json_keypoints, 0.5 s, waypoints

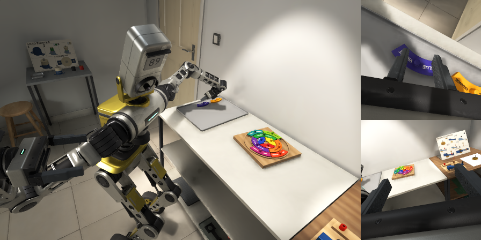R 162 -398 451, 73 68 -7, 68 -73 3, 110. L 118 725 63, -63 20 -75, 30 95 1, 40. Base. Camera 517 -623 786, -34 76 -55, 91 42 3
{"right": {"points": [74.3, -479.8, 459.6, 117.8, -350.8, 449.3, 206.3, -445.9, 453.1]}, "left": {"points": [194.2, 700.2, 152.7, 127.5, 753.5, 63.2, 109.4, 695.8, 62.8]}, "base": [0.0, 0.0, 0.000]}

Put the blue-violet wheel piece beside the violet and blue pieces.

{"right": {"points": [74.2, -479.4, 459.7, 117.7, -350.5, 449.5, 206.3, -445.6, 453.2]}, "left": {"points": [195.4, 699.2, 123.6, 128.2, 752.3, 34.2, 109.9, 694.7, 34.2]}, "base": [0.1, -0.1, 0.000]}
